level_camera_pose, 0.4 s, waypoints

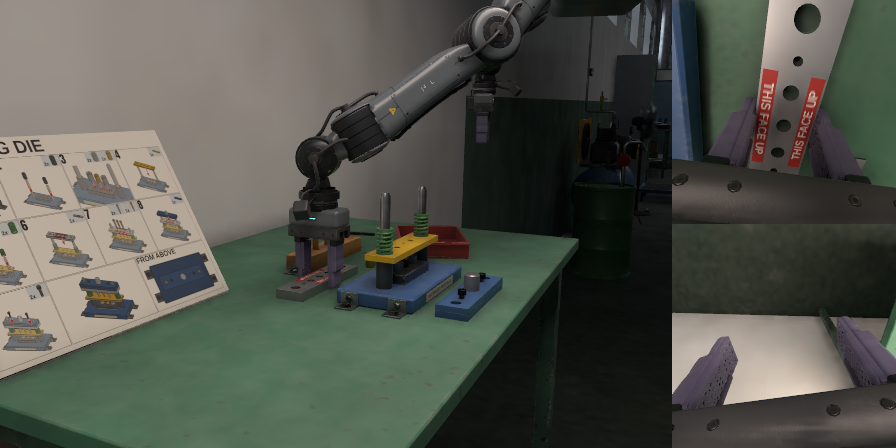R 415 93 1868, 0 100 0, -27 0 -96, 94. L -28 295 1099, 0 100 0, -88 0 47, 50. Base. Camera 1160, 0 18 98, 100 0 0
R604523717500600500473500404094 L493574525500600500412500547050 B500500500

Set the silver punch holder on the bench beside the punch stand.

L493574525500600500412500547066
